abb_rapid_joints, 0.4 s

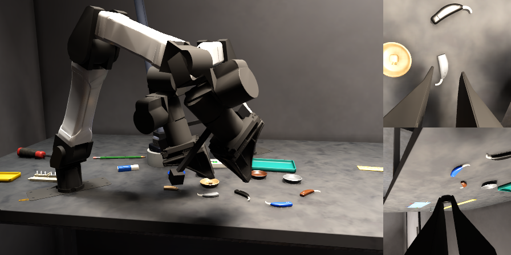R joints 24 23 87 44 51 -57, 440 -47 98, 5 70 -71, -100 2 -5, 11. L joints 65 44 62 82 106 -58, 303 -29 63, 20 24 -95, 82 -56 3, 32. Camera 907 -462 321, -83 52 -20, 53 85 0
T_ROB_R: MoveAbsJ [23.9,23.3,87.4,44.3,51.4,-57.0], vmax, fine, tool0;
T_ROB_R: g_MoveTo 10.9;
T_ROB_L: MoveAbsJ [65.3,44.1,62.0,82.0,106.5,-57.6], vmax, fine, tool0;
T_ROB_L: g_MoveTo 32.0;

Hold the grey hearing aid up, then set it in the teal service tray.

T_ROB_R: MoveAbsJ [20.7,19.3,91.3,42.3,53.6,-53.3], vmax, fine, tool0;
T_ROB_R: g_MoveTo 7.6;
T_ROB_L: MoveAbsJ [67.1,49.1,60.0,82.7,110.3,-59.0], vmax, fine, tool0;
T_ROB_L: g_MoveTo 31.9;
